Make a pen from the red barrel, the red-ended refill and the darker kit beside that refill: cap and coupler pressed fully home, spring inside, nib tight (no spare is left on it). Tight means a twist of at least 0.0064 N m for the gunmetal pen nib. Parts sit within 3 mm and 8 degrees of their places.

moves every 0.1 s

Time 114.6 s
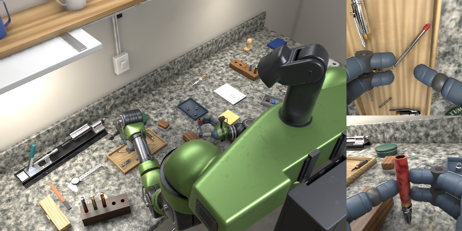C544 R526787532413505548548500588009t500487629i512513630m488513631e599766437 L449793503501600500443501582020t500519630i512482631m488482631e491751409

hold
hold
L500499499
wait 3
L501503498
L502507498
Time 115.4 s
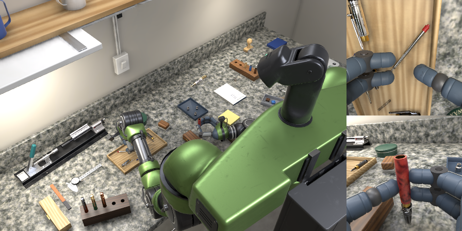C544 R526787532413505548548500588009t500487629i512513630m488513631e599766437 L449794503500600500443500582020t500519630i512482631m488482631e491752409

L504511497
L504514496
L504514496
L502513497
L501510498
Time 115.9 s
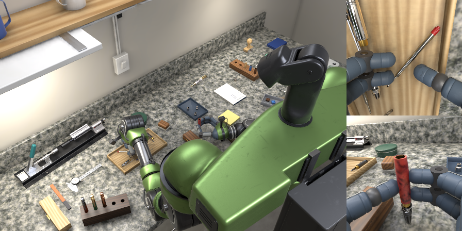C544 R526787532413505548548500588009t500487629i512513630m488513631e599766437 L451800502500600500443500582020t500519630i512482631m488482631e492753408

L501507499
L500504499
hold
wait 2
Lt500496501i500506500m500506500
hold
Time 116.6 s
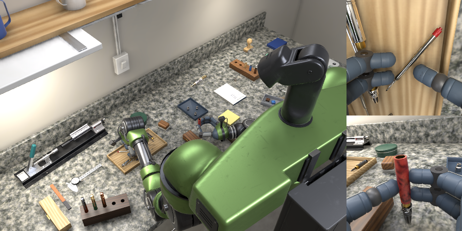C544 R526787532413505548548500588009t500487629i512513630m488513631e599766437 L451801503500600500443500582018t500518629i512483631m488483631e492753407

Lt500496500
Lt500495500i500506499m500506499
L501501498t500495500i500506499m500506499
hold
Lt500496500i500505500m500505500
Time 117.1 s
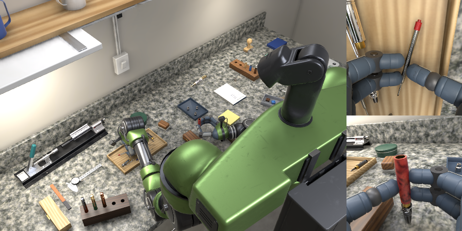C544 R526787532413505548548500588009t500487629i512513630m488513631e599766437 L451801503500600500443500582001t500511629i512492630m488492630e492753407

Lt500496500m500504500
Lt500501500i500499500m500500499
Lt500499499i500501499m500501499
Lt500498498i500502498m500502498
Li500502499
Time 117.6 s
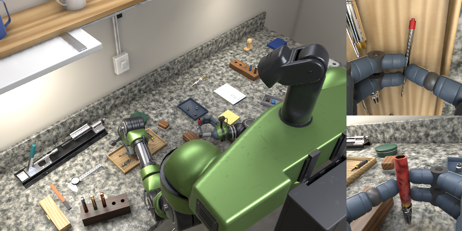C544 R526787532413505548548500588009t500487629i512513630m488513631e599766437 L451801502500600500443500582000t500509628i512494630m488493630e492753407

hold
hold
hold
hold
L500498499501500498500
L499497499503500496500
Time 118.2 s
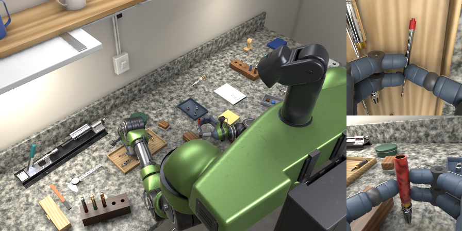C544 R526787532413505548548500588009t500487629i512513630m488513631e599766437 L451801502501600500443500582000t500509628i512494630m488493630e492753407

L499495499505500493500
L499493498507499491500t500499500i500502499
L499492499507497491500
L499492500507494491500
L499493501507492491500
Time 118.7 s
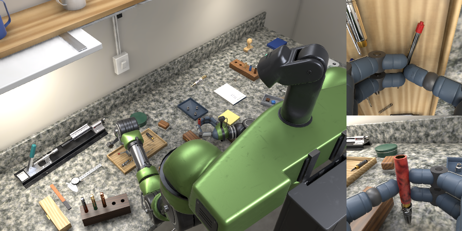C544 R526787532413505548548500588009t500487629i512513630m488513631e599766437 L450799502510599507442500581000t500508628i512494630m488495629e490754405

L499494501507491492500
L499495501506490493500m500501500
L499496500504489495500i500502499
L499498500502487497500
L498499500501486499500t500498500
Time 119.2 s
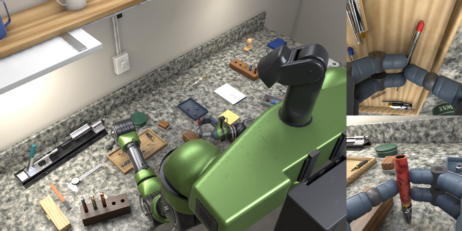C544 R526787532413505548548500588009t500487629i512513630m488513631e599766437 L450797503518597517430500572000t500508628i512495630m488496629e490754404

Rt500504498m500496497 L499499500500486500500
L498499500500486500500
L498499500500486500500t500498499i500503499
L498499500500486500500m500501500
L498499501500486500500
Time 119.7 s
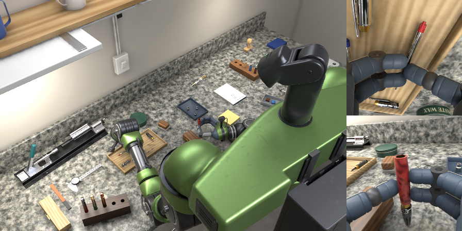C544 R526787532413505548548500588009t500487629i512513630m488512630e599766437 L449797504515597520418501557000t500508629i512495630m488496629e491754404

L498499501500486501500
L499499500500486501500t500497499
L499499500500486501500
L499499500500486500500
Rm500497499 L498499500500486500500
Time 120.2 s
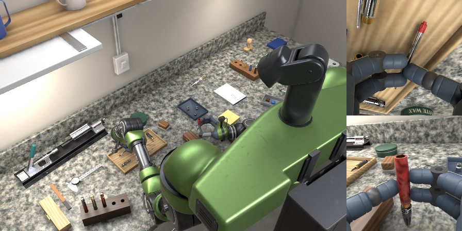C544 R526787532413505548548500588009t500487629i512513630m488512629e599766437 L449797505510597522409500541000t500508630i512495630m488496629e492754406

L498499500500485500500
L498499501500485500500
L498499501500486500500
L498499501500486500500
L498499500500486500500
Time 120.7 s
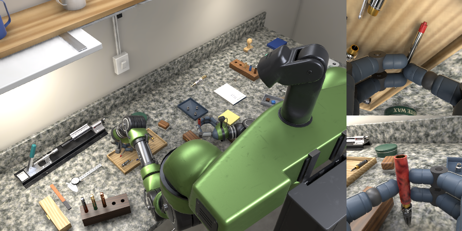C544 R526787532413505548548500588009t500487629i512513630m488513630e599766437 L448797505506597523403501523000t500508630i512495630m488496629e492753408

L498499500500486500500
L498499500500486500500
L498500500500486500500
L499499500500486500500
L498499501500486501500
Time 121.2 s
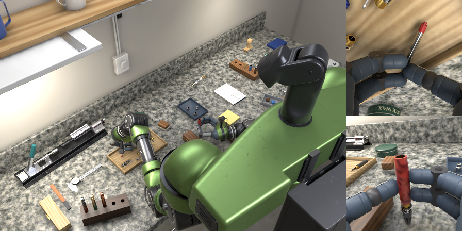C544 R526787532413505548548500588009t500487629i512513630m488513630e599766437 L447797506502597524400501506000t500508630i512495630m488496629e493751410

L499499501500486501500
L498500500500485500500
L498499500500485500500
L498499500500486500500
L498499500499488500500
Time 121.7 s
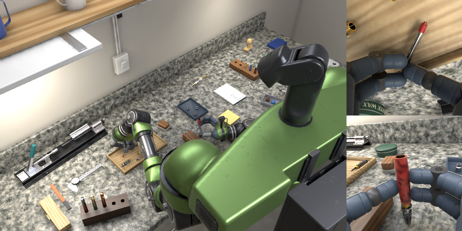C544 R526787532413505548548500588009t500487629i512513630m488513630e599766437 L446797506496597524401500484000t500508630i512495630m488496629e493749414

L499501500497490500500
L499502500496493499500
L500502500495496499500
L500502499496498499500t500497497i500503499m500501500
hold
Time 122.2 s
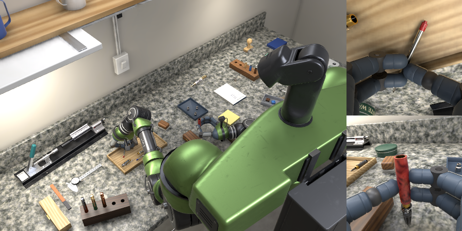C544 R527787532413505548548500588009t500487629i512513630m488513630e599766437 L445798507495598519403500475000t500508630i512495630m488497629e492746418

hold
L500501499
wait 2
Lt500497499i500502500m500500501
Lt500499499i500501500
Lt500501500i500499500m500499500
Lt500502500i500498500m500498500
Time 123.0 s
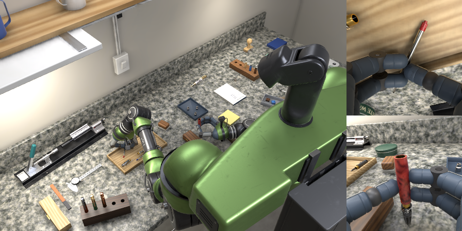C544 R527787532413505548548500588009t500487629i512513630m488513630e599766437 L446798507495598518403500475000t500509629i512495630m488497628e492745419

Lt500504500i500496500m500496500
Lt500505500i500495500m500494501
Lt500505500i500493500m500489502
Lm500488503
Lm500489503
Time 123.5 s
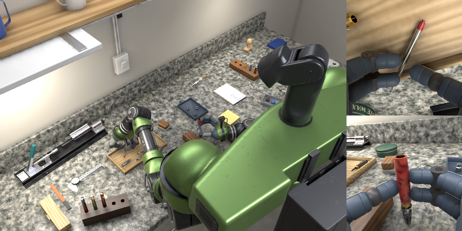C544 R526787532413505548548500588009t500487629i512513630m488513630e599766437 L446798507495598518403500475011t500515629i512487630m488487629e492745419

Lm500492503
Lm500497502
hold
Lm500503500
hold
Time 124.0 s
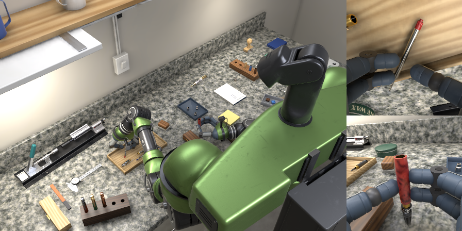C544 R526787532413505548548500588009t500487629i512513630m488513630e599766437 L445798507495598518403500475013t500515629i512486630m488483631e492745419

Lm500503499
hold
hold
Lm500501500
hold
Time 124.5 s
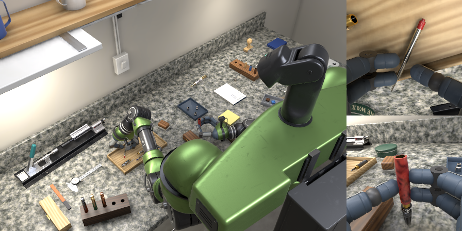C544 R526787532413505548548500588009t500487629i512513630m488513630e599766437 L446798507495598518403500475012t500515629i512486630m488485630e492745419

hold
hold
hold
Rt500505497m500498499
L500500498
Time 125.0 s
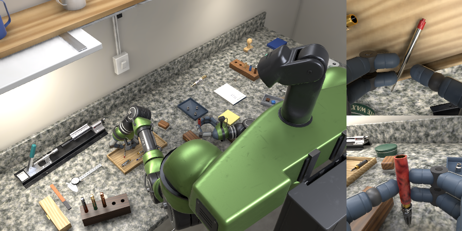C544 R526787532413505548548500588009t500487629i512513630m488513630e599766437 L446798507495598518403500475012t500515629i512486630m488486631e492745419

L500501498
L500502497
L500502497
L501502497
hold
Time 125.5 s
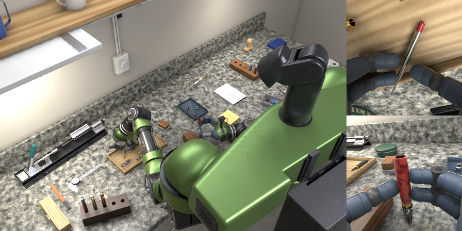C544 R526787532413505548548500588009t500487629i512513630m488513630e599766437 L446799506495598518403500475012t500515629i512486630m488486630e492745418

hold
hold
Lt500496500i500504500m500504500
Lm500505500
Lt500495500i500505500m500505500
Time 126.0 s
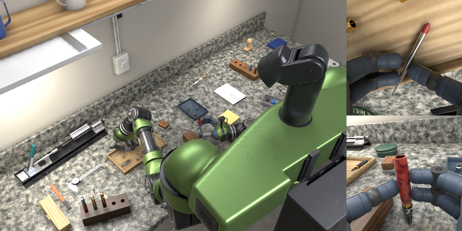C544 R526787532413505548548500588009t500487629i512513630m488513630e599766437 L446799506495598518403500475006t500512629i512489630m488489631e492746418

Lt500495500i500505500m500501500
Lt500501500i500505500m500499500
Li500505500
Lt500498499i500500499m500503499
Lt500495498i500500499m500504498
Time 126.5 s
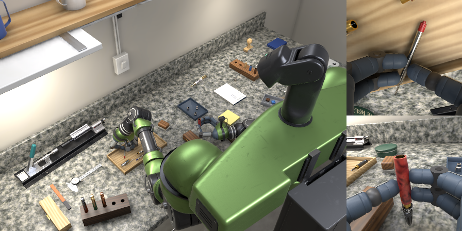C544 R526787532413505548548500588009t500487629i512513630m488513630e599766437 L446799506495598518403500475002t500511629i512494630m488489631e492746418

hold
Lt500497499i500501499
Li500502499m500503499
hold
hold
